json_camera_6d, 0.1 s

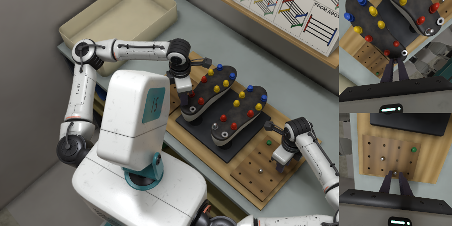R 389 180 1353, 8 51 86, 71 -63 31, 25. L 49 -48 1381, 8 51 85, 18 84 -52, 15. Base. Camera 1344, -8 -51 -85
{"right": {"position": [0.389, 0.180, 1.353], "rotation": [-0.700, -0.582, 0.414, 0.710, -0.632, 0.312], "gripper": 0.025}, "left": {"position": [0.049, -0.048, 1.381], "rotation": [0.981, -0.195, 0.022, 0.178, 0.836, -0.519], "gripper": 0.015}, "base": [0.000, 0.000, 0.000]}

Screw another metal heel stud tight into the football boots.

{"right": {"position": [0.389, 0.180, 1.353], "rotation": [-0.700, -0.582, 0.414, 0.710, -0.632, 0.312], "gripper": 0.025}, "left": {"position": [0.049, -0.049, 1.379], "rotation": [0.981, -0.194, 0.021, 0.177, 0.836, -0.519], "gripper": 0.030}, "base": [0.000, 0.000, 0.000]}
